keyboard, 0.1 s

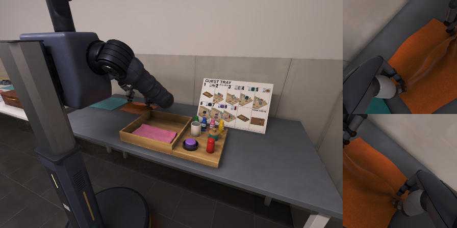R -190 500 1174, -9 100 2, 30 0 96, 0, tips 16 37 124, 16 56 124, 7 45 63, -10 42 56, -22 42 51. L -354 488 1262, -9 94 -32, -63 -31 -71, 0, tips 15 -38 126, 16 -54 126, 6 -44 64, -10 -41 57, -21 -40 52. Base. Camera 534, -1 43 90, 100 2 0

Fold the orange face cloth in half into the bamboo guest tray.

R> r7 q1 L> r5 s1 i1 l1
